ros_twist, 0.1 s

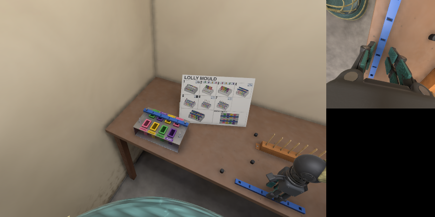R 507 -330 57, 0 0 -100, 100 -8 0, 38. Base. Camera 126 29 780, 66 26 -71, 37 -93 0

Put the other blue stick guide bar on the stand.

twist: {linear: {x: -0.004, y: 0.012, z: -0.085}, angular: {x: -0.02, y: 0.01, z: 0.00}}
gripper: {position: 0.037}
cmd_vel: {linear: {x: 0.000, y: 0.000}, angular: {z: 0.00}}
